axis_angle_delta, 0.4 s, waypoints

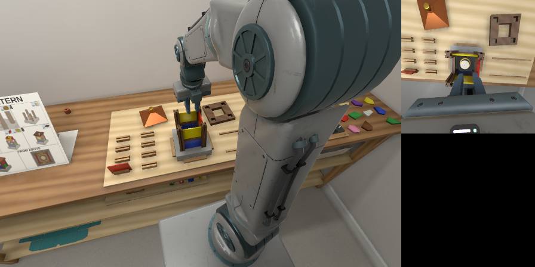R 452 22 234, 10 0 -100, 8 -100 1, 22. Camera -4 128 682, 60 -18 -78, -29 -96 0

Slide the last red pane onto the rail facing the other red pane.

position: -1.5 10.3 -3.1; rotation: 0.01 0.01 1.00 26.0
